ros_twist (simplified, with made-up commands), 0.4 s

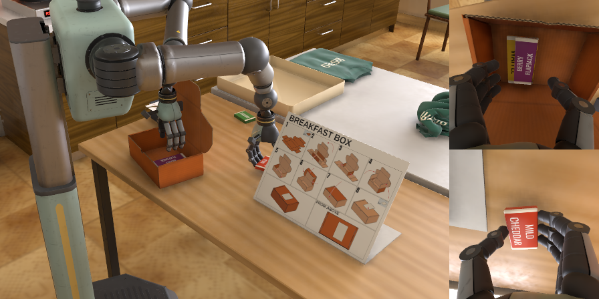R 574 -37 48, 2 -4 -100, -59 80 -5, 45, tips 0 -34 145, 23 29 147, 0 29 147, -23 29 147. L 275 107 119, -4 -1 -100, -17 99 -1, 78, tips 0 49 145, 23 -47 147, 0 -47 147, -23 -47 147. Base. Camera -129 -1431 1011, 32 80 -51, 93 -37 0

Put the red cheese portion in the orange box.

right_twist: {linear: {x: -0.008, y: 0.000, z: 0.175}, angular: {x: 0.00, y: 0.00, z: -0.10}}
right_gripper: {position: 0.030}
right_thumb: {thumb_x: 0.000, thumb_y: 0.000, thumb_z: 0.000}
right_index: {index_x: 0.000, index_y: 0.000, index_z: 0.000}
right_middle: {middle_x: 0.000, middle_y: 0.000, middle_z: 0.000}
right_ring: {ring_x: 0.000, ring_y: 0.000, ring_z: 0.000}
left_twist: {linear: {x: -0.027, y: 0.185, z: 0.014}, angular: {x: -0.04, y: 0.17, z: 0.00}}
left_gripper: {position: 0.081}
left_thumb: {thumb_x: 0.000, thumb_y: 0.004, thumb_z: 0.000}
left_index: {index_x: 0.000, index_y: -0.003, index_z: 0.000}
left_middle: {middle_x: 0.000, middle_y: -0.003, middle_z: 0.000}
left_ring: {ring_x: 0.000, ring_y: -0.004, ring_z: 0.000}
cmd_vel: {linear: {x: 0.000, y: 0.000}, angular: {z: 0.000}}
